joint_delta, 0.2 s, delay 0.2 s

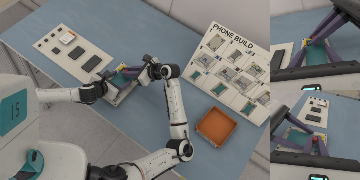R joints 48 52 -25 88 -84 78 -42, 575 -257 62, 37 67 -65, 87 -49 0, 18. L joints 74 -9 -81 81 -153 66 59, 552 -242 36, 68 -47 -57, -57 -82 0, 75. Torso joints 263. Base. Camera -98 -254 1061, 50 -4 -86, 4 -100 8

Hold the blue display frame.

R485499499498499489490482 L494499495495495494502497 B500500500
